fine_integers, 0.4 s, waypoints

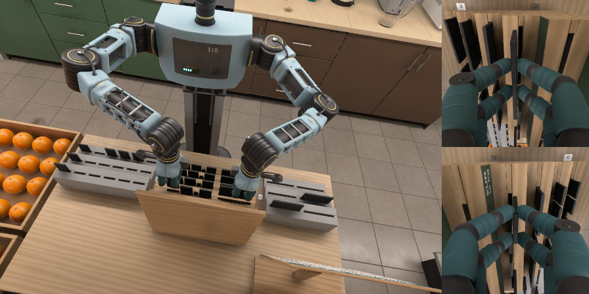R 508 -40 1059, 0 0 -100, -100 7 0, 0, tips 19 -8 131, 19 9 131, -19 8 131, -19 -9 131. L 523 174 1062, -1 -5 -100, 100 -7 0, 0, tips 19 7 130, 19 -10 131, -19 -8 132, -19 8 132. Base. Camera 858 76 1754, -58 3 -82, -8 99 9
50792,-4042,105914,21438,-22911,-36,25,1865,-773,13056,1857,872,13080,-1857,760,13111,-1857,-892,13073,52289,17445,106155,22756,21179,-631,31,1857,695,13043,1857,-956,13060,-1857,-842,13165,-1857,793,13156,0,0,0

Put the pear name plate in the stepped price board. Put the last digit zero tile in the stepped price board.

51595,-4054,105228,21597,-22726,-57,0,1865,401,12473,1857,-980,12088,-1857,-1131,12089,-1857,953,12088,53205,17355,105401,23026,20971,-765,0,1857,-466,12461,1857,816,12135,-1857,1258,12006,-1857,-1315,11994,0,-1,-1
